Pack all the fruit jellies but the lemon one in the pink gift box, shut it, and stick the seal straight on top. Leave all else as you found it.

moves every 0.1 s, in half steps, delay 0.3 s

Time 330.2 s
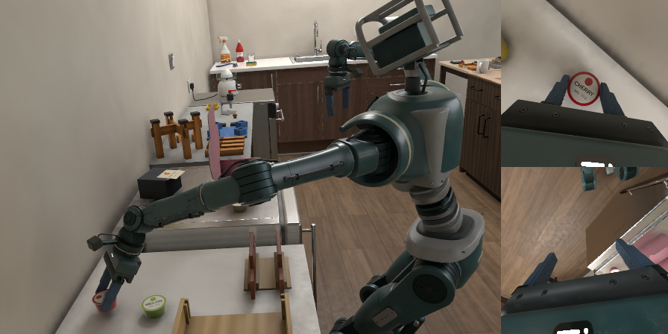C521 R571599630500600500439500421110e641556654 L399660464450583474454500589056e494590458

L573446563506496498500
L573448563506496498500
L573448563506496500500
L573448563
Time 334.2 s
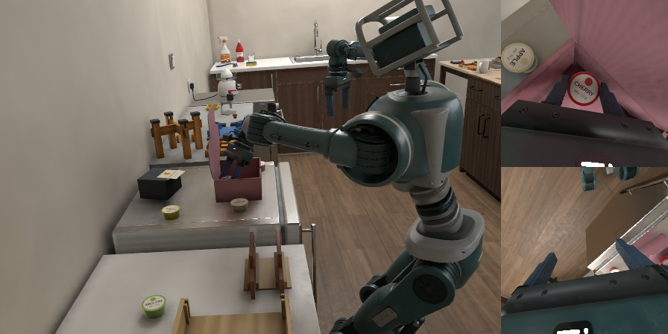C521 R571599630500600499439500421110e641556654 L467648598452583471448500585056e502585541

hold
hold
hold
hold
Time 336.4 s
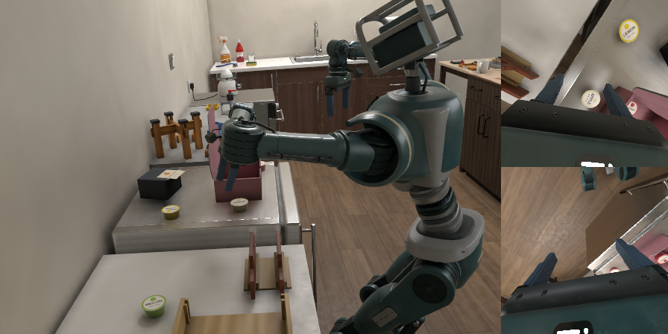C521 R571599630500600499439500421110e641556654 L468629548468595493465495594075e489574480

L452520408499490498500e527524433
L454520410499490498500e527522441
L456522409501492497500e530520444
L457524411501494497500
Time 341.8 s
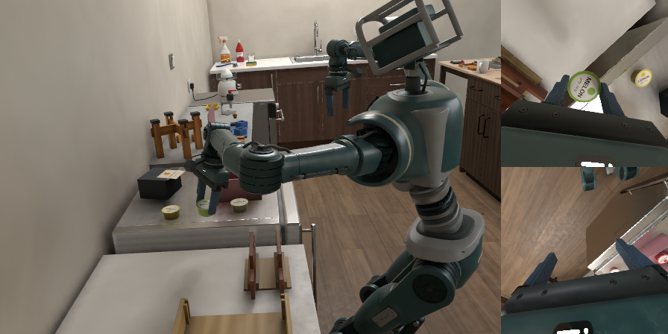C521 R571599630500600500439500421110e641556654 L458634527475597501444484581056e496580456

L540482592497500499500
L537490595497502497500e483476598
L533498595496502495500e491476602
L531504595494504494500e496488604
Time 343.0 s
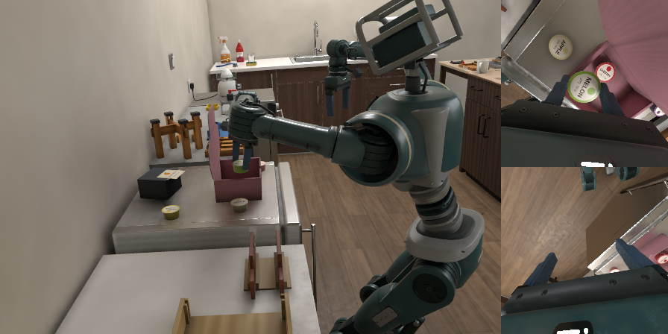C521 R571599630500600500439500421110e641556654 L482629590484598493447497585056e492572519

L502500506
hold
hold
L500520500
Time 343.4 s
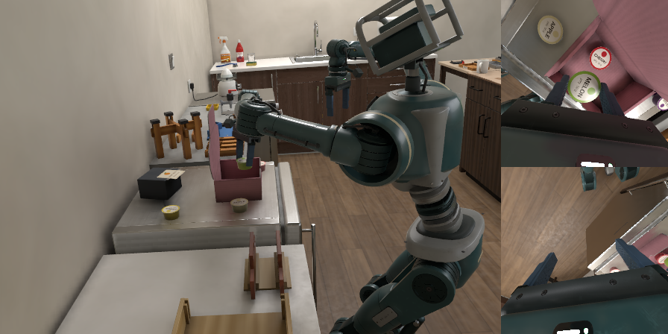C521 R571599630500600500439500421110e641556654 L484630598485598490448501586056e496574529

L503542501
L503564501
L502574499
L500568500
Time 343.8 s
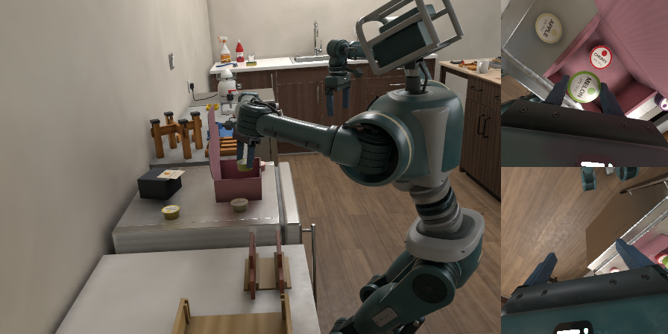C521 R571599630500600500439500421110e641556654 L484634598485598490448501586056e496574529

L500552500
L500538500
L500530500500500500509
L500516500
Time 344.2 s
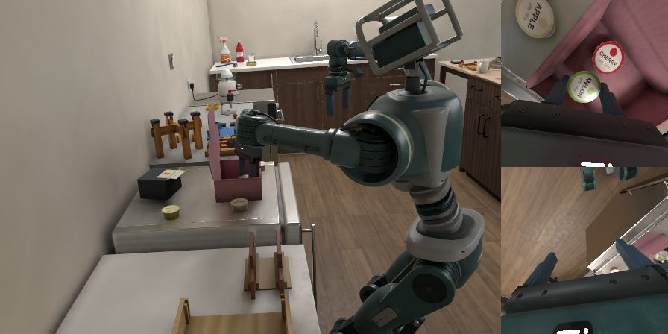C521 R571599630500600500439500421110e641556654 L484648598485598490448501586056e495582530

hold
hold
hold
hold
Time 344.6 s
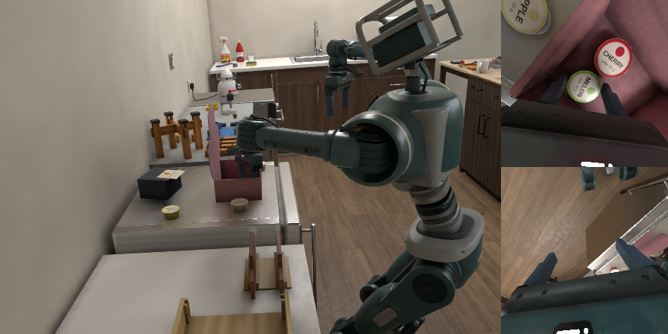C521 R571599630500600500439500421110e641556654 L485654598485598490448501586065e495585530

R483510506499516503465 L500480500
R463522510497534503500 L500456500
R440534517497554505500 L500434500
R425542522496570508500 L500420494500502500510
R419546524496576508500e449496498 L498422473503514501500
R418546524494578508500e446496494 L499434450503528501500
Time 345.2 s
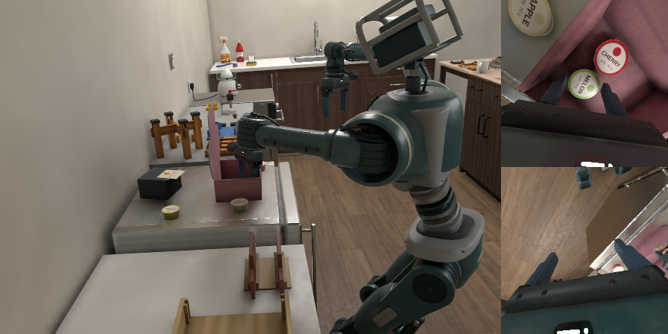C521 R567601631499600498429498429101e639556655 L485649598485598491448501586065e495583530

R415546523494576508500e444500495 L499456425502540499500e475468409
R416548525492578509500e439504494 L498474410504548501500
R416546525490578509500 L497484404503552501500
R418546524490576509500 L497484404503552501500
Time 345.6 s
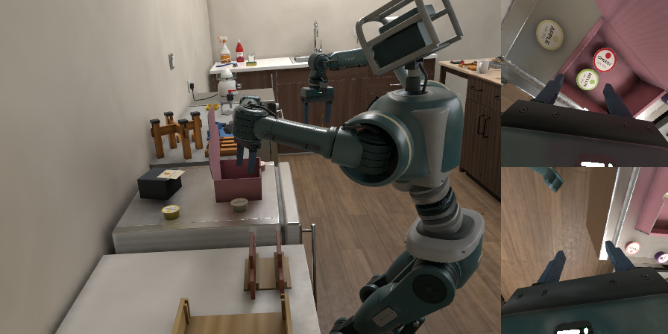C521 R550611637493600498403493478075e627555654 L484633593484598494458499591075e492574521

R418548524488576508500 L497482406503552503500
R416546525486578509500 L498482404502552506500
R418546524486576509500 L499482406502550508500
R416548525485576507500e432526478 L498482404501550508500
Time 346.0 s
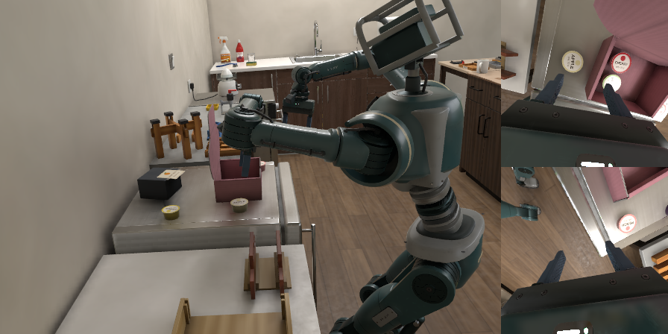C521 R532622643486599498408488537075e613557653 L484627572482598504496496600075e488572496

R416546525483576507500e431530474 L497480406501550508500
R418544524483574507500e434536473 L497482404501552510500
R433536520485560507500 L497482406502550512500
R451528516489544506500 L499482412501546510500
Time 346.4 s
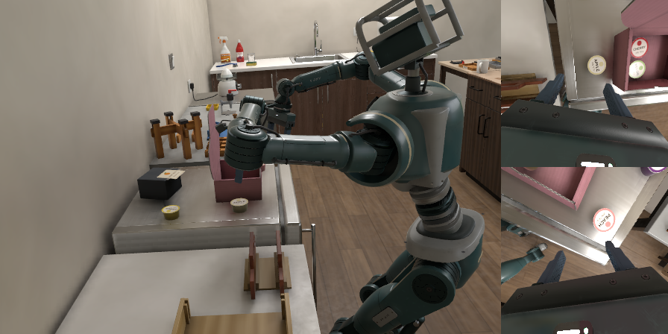C521 R513632648479598497444490583075e598563649 L484623551479597513535495594075e491575469

R470518510493530504500 L499486433499538509500
R485508505499516503500 L500492456500526506500
R493502504 L499496477499512503500
hold
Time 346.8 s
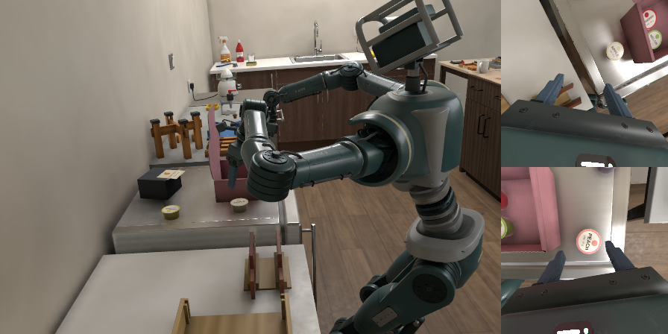C521 R499640653474596498488499599075e586571644 L483619530478595523567498574075e504583444

hold
hold
R503514501498500501497 L500500500500500500500
R505530503498502501500
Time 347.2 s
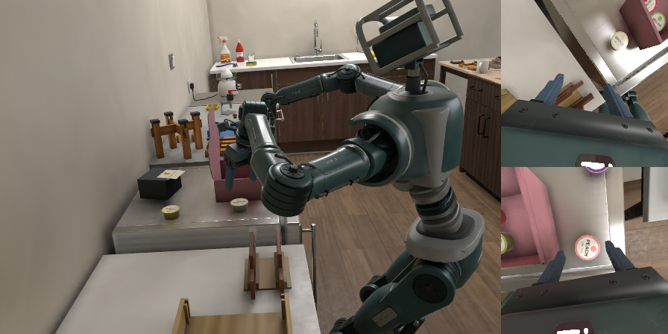C521 R496641654473596499495500600075e584572643 L483617524478594526576500565075e509586439

R503542503500502500497
R499546503
R496540499500500500497
R496532499
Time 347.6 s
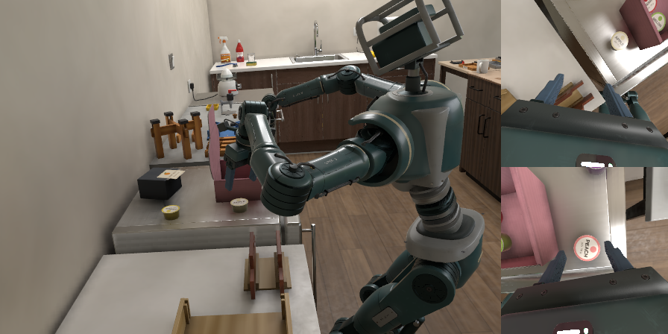C521 R497645654472596498495500600072e584574644 L483617524478594526576500565075e509586439

R497516499500500500497
R500504500
R500500500500500500497
hold
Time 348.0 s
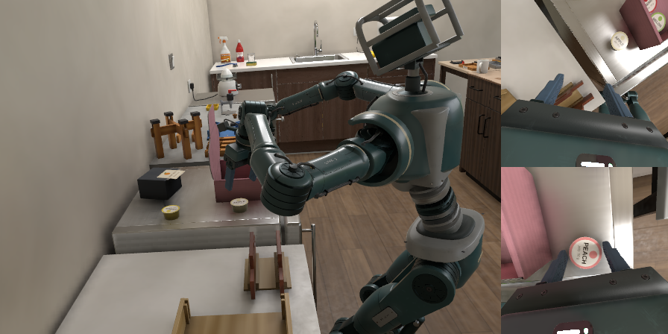C521 R496654654473596499495500600066e583579643 L483617524478594526576500565075e509586439

R500500500500500500497
hold
R500496500500500500497
R502480499
